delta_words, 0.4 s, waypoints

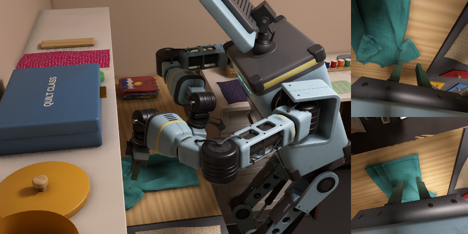R 44 870 1195, -21 98 -5, 17 -1 -98, 34. L -143 868 1084, -24 97 -3, 15 0 -99, 34. Base. Camera 990, 0 52 86, 100 1 0

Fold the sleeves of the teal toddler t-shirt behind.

R right 14 down 30 near 23 L left 9 down 29 near 13 tipaway 1 ccw 28 tipright 3 B500500500
